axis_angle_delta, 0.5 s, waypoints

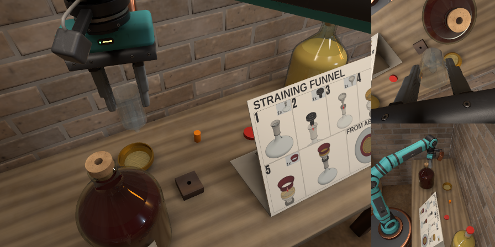R 545 220 381, 0 -1 -100, 42 91 -1, 41. Camera 236 294 619, 63 -34 -70, -54 -84 -7

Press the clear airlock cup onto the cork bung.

position: -1.8 7.7 2.6; rotation: 0.12 -0.07 -0.99 2.3; gripper: 3.4
